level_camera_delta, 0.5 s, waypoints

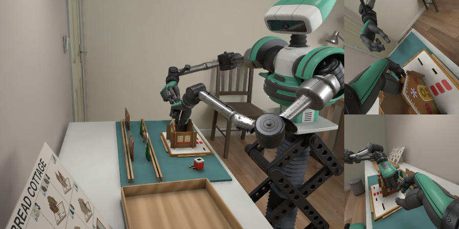R 43 420 1417, 38 72 -59, -58 -31 -76, 19, tips 15 30 125, 24 64 125, 6 64 125, -10 40 66, -21 39 60. L 55 488 1283, -21 98 -2, 25 3 -97, 12, tips 15 -33 125, 24 -60 125, 7 -60 125, -10 -42 61, -22 -40 57. Base. Camera 1387, 1 32 95, 100 -5 0

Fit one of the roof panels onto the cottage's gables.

R500500500500500500499t500500500i500500500m500499500r500500499l500500500 L499471497501495500501t500502500i500498500m500498500r500502505l500500503 B500500500
